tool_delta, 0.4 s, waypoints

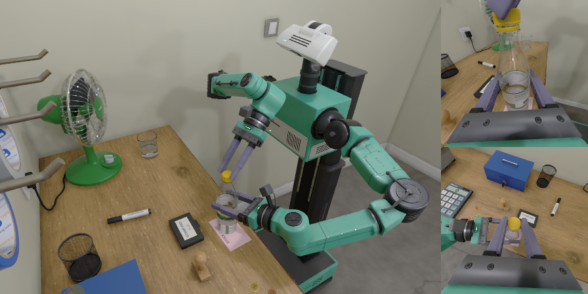R 18 479 579, -50 70 -51, -72 -1 69, 31. L 5 591 587, -76 21 62, 63 0 78, 56. Camera 701, 0 57 82, 100 0 0

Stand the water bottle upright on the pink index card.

R500500501498500502469 L501498502502499500495
